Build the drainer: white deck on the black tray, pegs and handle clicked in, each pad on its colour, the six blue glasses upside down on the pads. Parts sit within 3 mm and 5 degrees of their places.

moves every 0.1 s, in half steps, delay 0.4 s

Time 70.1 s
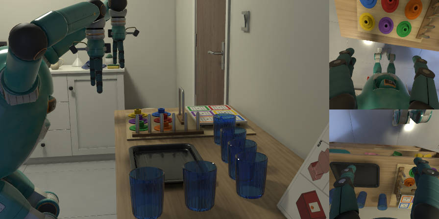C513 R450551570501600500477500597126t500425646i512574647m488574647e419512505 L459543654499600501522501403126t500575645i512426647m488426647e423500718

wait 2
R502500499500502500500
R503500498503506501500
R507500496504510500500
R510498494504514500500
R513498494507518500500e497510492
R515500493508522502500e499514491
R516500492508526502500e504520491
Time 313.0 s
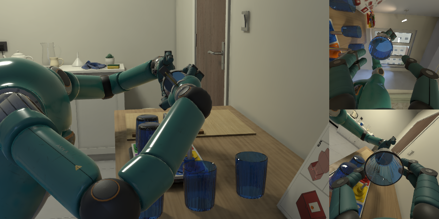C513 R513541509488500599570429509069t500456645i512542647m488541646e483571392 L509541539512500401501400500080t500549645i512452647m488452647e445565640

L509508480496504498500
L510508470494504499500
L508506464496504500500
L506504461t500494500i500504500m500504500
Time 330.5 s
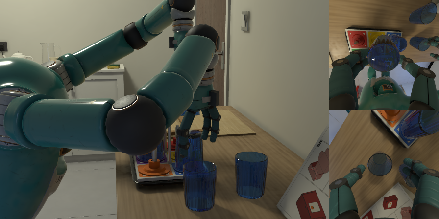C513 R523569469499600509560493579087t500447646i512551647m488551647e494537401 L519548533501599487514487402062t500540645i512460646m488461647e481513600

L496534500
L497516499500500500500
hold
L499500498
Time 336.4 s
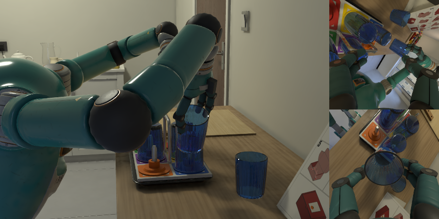C513 R520555482494585552562462569069t500456645i512542647m488541647e487537394 L512550536510562422551430450080t500550645i512452647m488452647e456533635

R491484534539502506500 L494488506463494512500
R491488534539500506500 L494488506463496512500
R491486534540500503500e488528489 L494486506463498512500
R489488535541500505500e489528490 L492488505465498512500
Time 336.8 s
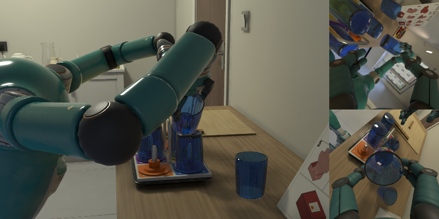C513 R518549490491566574563446555069t500456645i512542647m488541647e484541390 L511546537512540409560424474080t500550645i512452647m488452647e448537639

R491488534539500506500e493540493 L493488504469498510500
R491488534538500504500 L495490503473498510500
R492490536538500504500e505576508 L497494502481500507500
R491488534538500504500e509586518 L498496501488500503500
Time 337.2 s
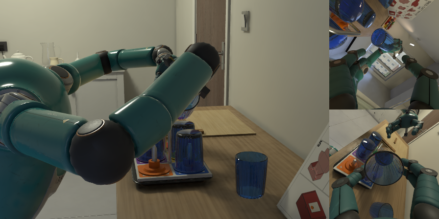C513 R516546498489542590566435538069t500456645i512542647m488541647e481547387 L510543539512515402567426497080t500550645i512451647m488452647e444542642

R492490529534500505500
R493492523527500505500e506564520
R496494517518500503500e505550518
R496496509510500501500e502536515
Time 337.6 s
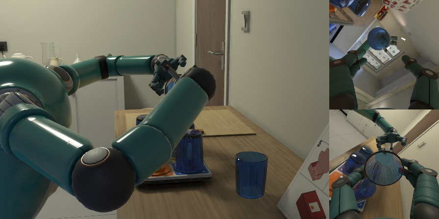C513 R514543505488515598568429519069t500456645i512542647m488541647e482561389 L509541539513501401571430508080t500550645i512451647m488452647e442547643

R498498504
hold
hold
hold
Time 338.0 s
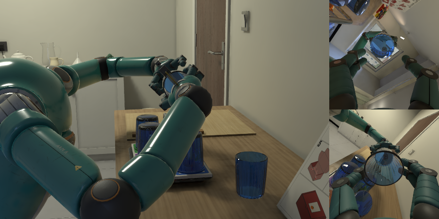C513 R513541509488501599570429509069t500456645i512542647m488541647e483572393 L509541539513500401571430509080t500550645i512451647m488452647e442547643

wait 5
L501504494498502501500
L503506489496504500500
L507508481494504499500
L511508472494504499500
L509506461496504500500
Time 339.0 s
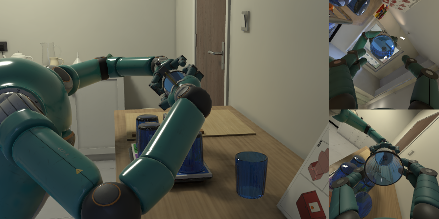C513 R512542509488501599570429509069t500456645i512542647m488541647e483573393 L509541539512500401571430509080t500550645i512451647m488452647e443547643

L507504458t500494500i500504500m500504500
L504500469i500505500
L503500482499500498500m500505500
L500500493i500505500m500505500
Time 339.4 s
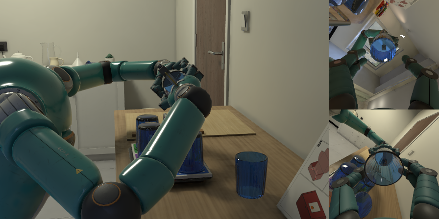C513 R512542509488501599570429509069t500456645i512542647m488541647e483572393 L510543534509496400571430509080t500550645i512451647m488452647e449553640

Lt500498500i500505500m500505500
Lt500496500i500500499m500505500
Lt500495500i500499500m500505500
Lt500495500m500499500
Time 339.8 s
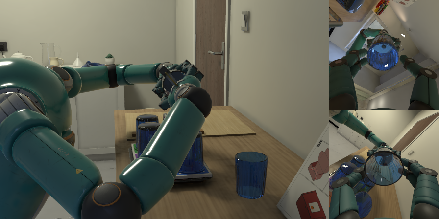C513 R512542509488501599570429509069t500456645i512542647m488541647e483572393 L511543528508495400571430509071t500544645i512456647m488456647e453554638

Li500504500m500504499
Lt500487498i500512499m500512498
Lt500479496i500519498m500520497
Lt500476494i500520497m500521496
Lt500475494i500521497m500522496
Rt500520497i500484498m500484498 Lt500475494
R500500500t500507500i500495500m500495500
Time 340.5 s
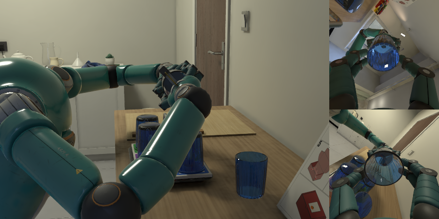C513 R512542509488500599570429509069t500456645i512542647m488541647e483573393 L511543528508495400571430509062t500539645i512459646m488460646e453554638

R500502500t500499500i500501500m500501500
Rt500498500i500502500m500502500
Rt500497500i500503500m500503500
R500498493t500496500i500504500m500504500
R500498486t500493500i500507500m500508500 L499498503
R505498473497500499500t500495500 L500498507503500501500
R508500467494500499500 L499498513506500501500
R515504464487500499500 L499498517513500501500
